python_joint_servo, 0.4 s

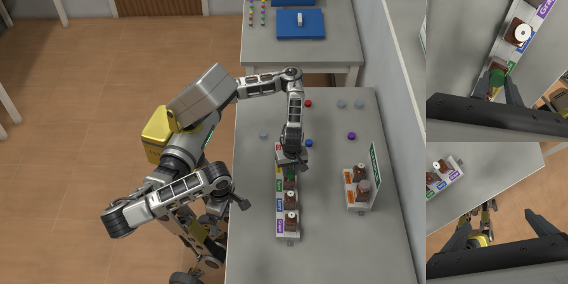R joints 1 122 34 118 -45 101 -138, 281 -290 326, 0 0 -100, 0 -100 0, 110. L joints 96 30 -92 108 -85 90 -162, 399 79 118, 0 0 -100, -86 -51 0, 31. Torso joints 395. Base. Camera 588 -893 1469, -30 58 -76, 92 37 -8
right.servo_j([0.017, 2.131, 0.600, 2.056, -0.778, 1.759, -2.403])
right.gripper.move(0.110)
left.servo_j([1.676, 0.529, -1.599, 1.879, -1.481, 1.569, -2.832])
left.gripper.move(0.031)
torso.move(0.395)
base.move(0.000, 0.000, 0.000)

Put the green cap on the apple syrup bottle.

left.gripper.move(0.046)
